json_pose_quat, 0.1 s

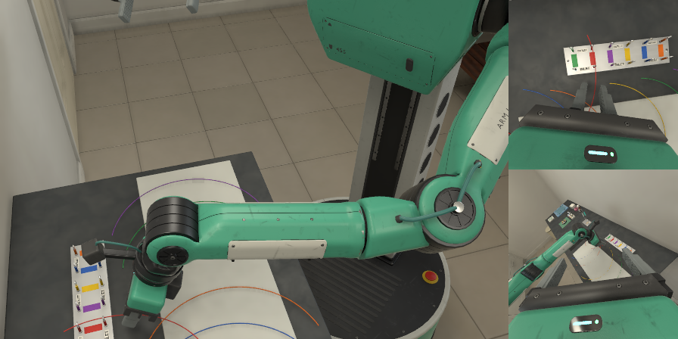R 477 -228 1238, 74 45 -50, 36 -89 -27, 110. L 754 -68 891, 24 -32 -92, -81 -59 -1, 24. Camera 1003 358 1621, -58 -44 -68, -60 80 0
{"right": {"position": [0.477, -0.228, 1.238], "rotation": [0.208, -0.860, -0.100, -0.456], "gripper": 0.110}, "left": {"position": [0.754, -0.068, 0.891], "rotation": [0.089, 0.873, -0.444, 0.183], "gripper": 0.024}}

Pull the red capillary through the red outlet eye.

{"right": {"position": [0.477, -0.227, 1.238], "rotation": [0.207, -0.860, -0.101, -0.456]}, "left": {"position": [0.754, -0.068, 0.890], "rotation": [0.089, 0.874, -0.442, 0.183]}}
